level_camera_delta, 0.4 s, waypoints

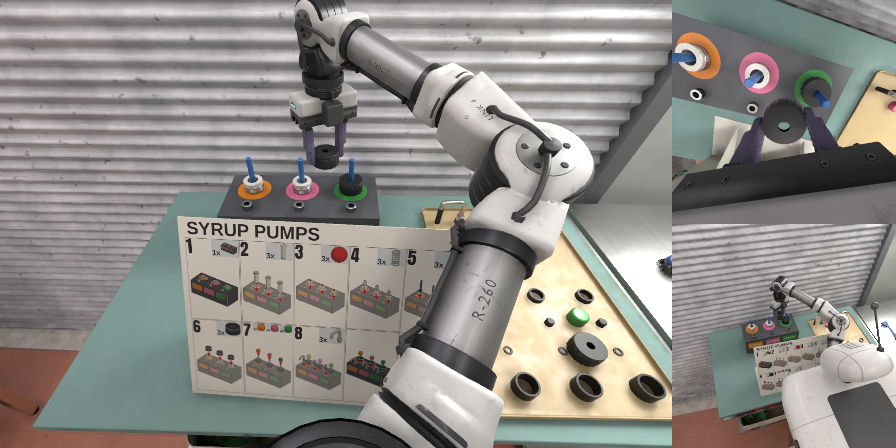R -21 325 542, 0 100 0, 89 0 46, 52. Base. Camera 567, 0 69 72, 100 0 0

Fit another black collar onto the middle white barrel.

R446501527501466500490 B500500500
